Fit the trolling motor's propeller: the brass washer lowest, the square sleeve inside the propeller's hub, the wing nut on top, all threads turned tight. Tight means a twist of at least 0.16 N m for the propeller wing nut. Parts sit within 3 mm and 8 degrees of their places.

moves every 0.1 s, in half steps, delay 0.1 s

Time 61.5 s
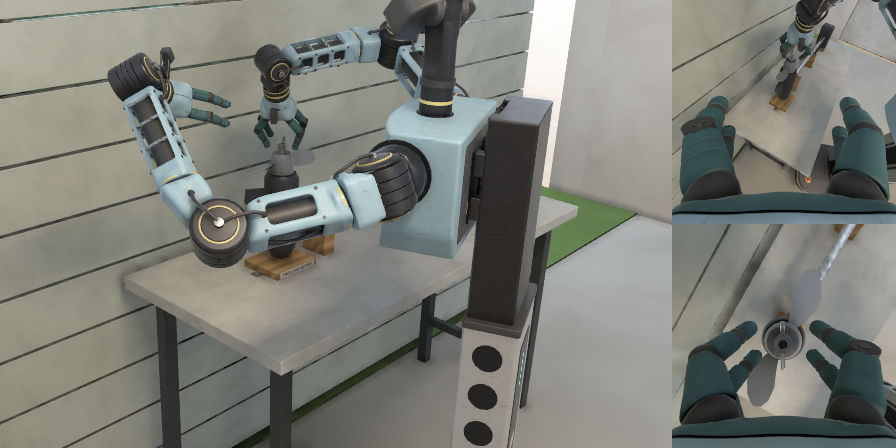C522 R475642727508589545598501481054t519465631i519535631m481534631r481465631e541585733 L437604633528548583596486476111t519566631i519434631m481434631r481566631e462628546

R534496539506494499500
R543498540503488499500
R551500531500486500500
R557500516500484500500
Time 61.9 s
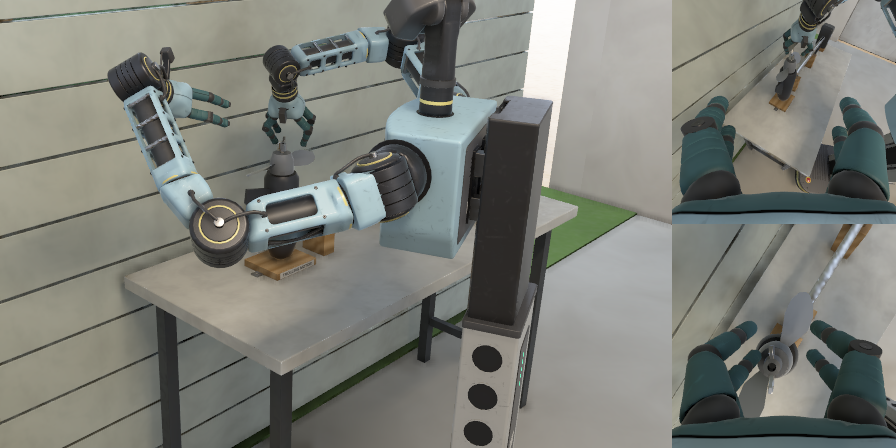C522 R480642733507587549599501484054t519465631i519535631m481534631r481465631e546585735 L437604633528548583596486476111t519566631i519434631m481434631r481566631e462628546

R555500496500482500500
R551500476501482498500
R535498461501482498500r500504500
R519500450501482498500
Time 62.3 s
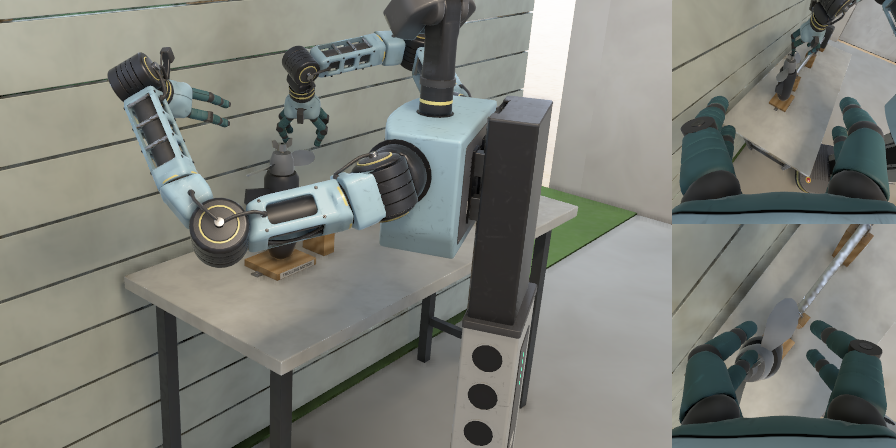C522 R488642733502587550600501494054t519465631i519535631m481534631r481460631e555587739 L437604634528548583596486476111t519566631i519434631m481434631r481566631e462628546

R496500447499482497500r500507500
R477500451498480499500r500508500e466482482
R459502461499480497500r500508500
R445500481500480500500r500504500
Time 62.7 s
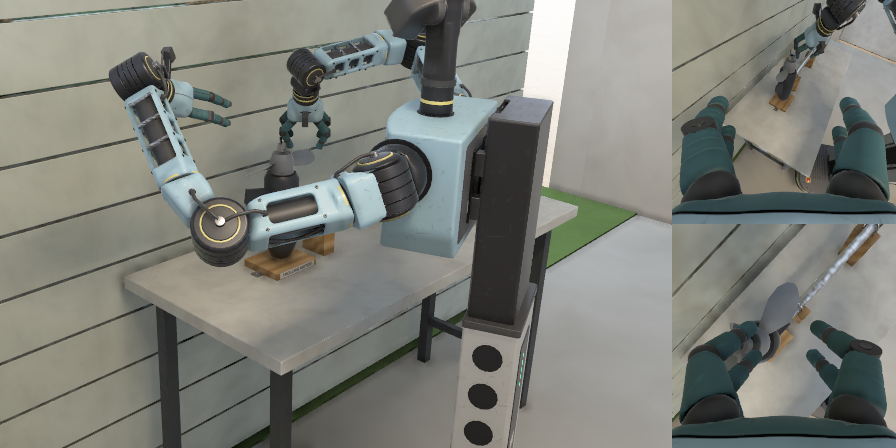C522 R488642726498587550600501503054t519465631i519535631m481534631r481467631e554586738 L437604634527549583596486476111t519566631i519434631m481434631r481566631e462628546

R442500508500482500500
R447500530500482500500r500498500
R462500547500482500500r500496500
R479500558499480502500r500493500
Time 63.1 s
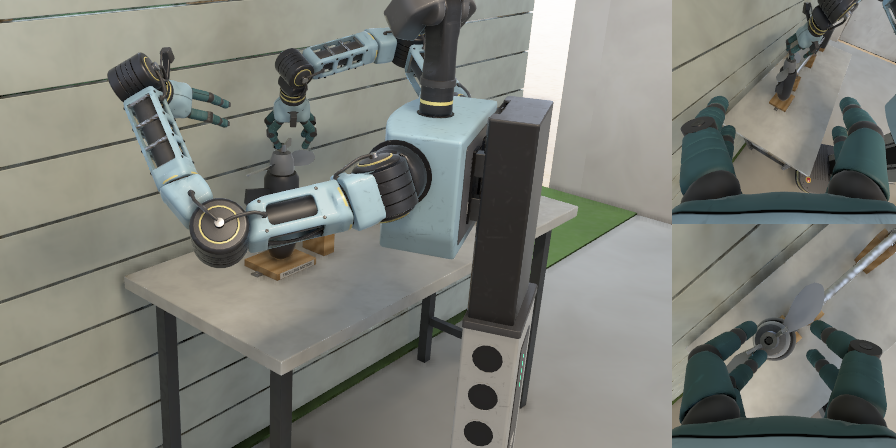C522 R479642726494587549599500513054t519465631i519535631m481534631r481473630e549585736 L437604633528548583596486476111t519566631i519434631m481434631r481566631e462628546

R501500560501480503500r500492500
R521500559501482503500r500493500
R539500547502482501500r500495500
R552500530500482500500
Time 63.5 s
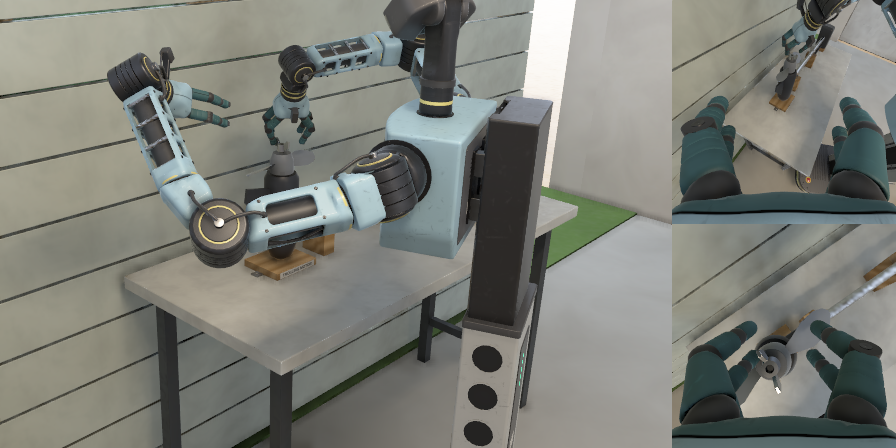C522 R478642735488587548597500524054t519465631i519535631m481535631r481463631e554588739 L437604633528548583596486476111t519566631i519434631m481434631r481566631e462628546

R556500506500482500500r500500501
R555500486500482500500r500503501
R542500465500482500500r500506501e533510505
R526500453501482498500r500508500
